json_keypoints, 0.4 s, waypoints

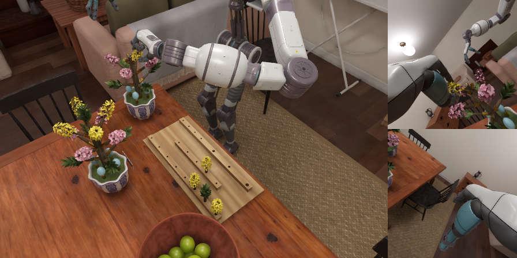R 468 -504 1114, 0 0 -100, 100 0 0, 119, tips 21 -14 152, 30 130 154, 6 130 155. L 599 34 1186, 22 -61 -76, 6 79 -61, 19, tips 22 -30 153, 23 -84 154, 9 -55 83. Base. Camera 1083 948 1866, -42 -50 -76, -75 66 -1
{"right": {"points": [468.7, -503.7, 1234.3, 398.9, -503.9, 1114.4, 537.9, -503.7, 1114.1], "thumb": [21.3, -13.6, 151.9], "index": [30.0, 129.6, 153.6], "middle": [5.7, 130.3, 154.5]}, "left": {"points": [572.6, 106.4, 1277.3, 600.3, 49.0, 1173.8, 598.1, 18.2, 1197.6], "thumb": [21.7, -30.0, 152.9], "index": [23.0, -83.9, 154.5], "middle": [8.6, -54.6, 82.9]}, "base": [0.0, 0.0, 0.000]}

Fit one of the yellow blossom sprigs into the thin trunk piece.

{"right": {"points": [468.7, -503.9, 1234.3, 398.9, -504.0, 1114.5, 537.9, -503.9, 1114.2]}, "left": {"points": [572.7, 105.9, 1277.0, 600.5, 49.6, 1172.6, 598.2, 16.9, 1197.8], "thumb": [21.7, -28.9, 153.0], "index": [22.8, -85.1, 154.6], "middle": [8.6, -54.6, 82.8]}, "base": [0.0, -0.1, 0.000]}
